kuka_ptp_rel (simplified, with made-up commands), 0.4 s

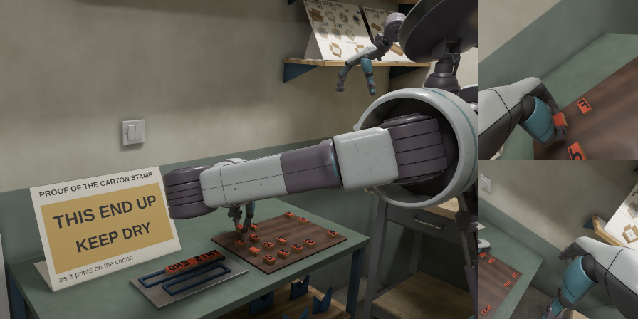R joints 21 116 18 121 100 -63 40, 562 -387 1368, 0 0 -100, 100 0 0, 119, tips 21 -14 152, 30 130 154, 6 130 155. L joints 87 35 -92 104 33 -68 76, 718 24 868, 0 0 -100, -100 9 0, 15, tips 21 -32 153, 23 -82 155, 9 -54 90. Torso joints 514. Base. Camera -314 978 1500, 72 -65 -26, -66 -75 4

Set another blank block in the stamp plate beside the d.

R: PTP_REL {A1 -0.30, A2 0.06, A3 -0.01, A4 -0.03, A5 -0.06, A6 0.15, A7 0.03}
L: PTP_REL {A1 2.20, A2 9.68, A3 0.72, A4 7.11, A5 2.94, A6 0.42, A7 -1.95}
L: GRIP(0.2)
L: SET_thumb({thumb_x 0.2, thumb_y -1.4, thumb_z -0.4})
L: SET_index({index_x 1.2, index_y 1.0, index_z -0.2})
L: SET_middle({middle_x 0.1, middle_y -0.7, middle_z -5.1})
